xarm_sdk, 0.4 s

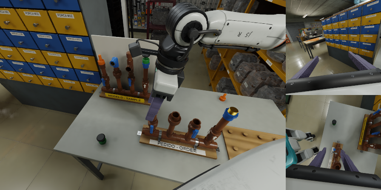R 370 -163 283, 10 17 -98, 85 -53 0, 61. L 416 485 243, 96 20 -21, 21 -98 0, 128. Base. Head -24 45. Camera 144 -33 606, 65 -29 -71, -41 -91 0
right.set_servo_cartesian([369.9, -162.8, 282.7, -179.8, -11.4, 57.7])
right.set_gripper_position(408)
left.set_servo_cartesian([415.8, 485.0, 243.3, 179.9, -77.7, 12.1])
left.set_gripper_position(850)
base.move(0.0, 0.0, 0.0)
head.move(-23.9, 45.1)

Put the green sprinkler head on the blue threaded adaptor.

right.set_servo_cartesian([413.4, -78.1, 251.3, -180.2, -12.4, 56.1])
left.set_servo_cartesian([415.7, 485.0, 243.3, 179.7, -77.8, 12.1])
head.move(-23.8, 45.0)
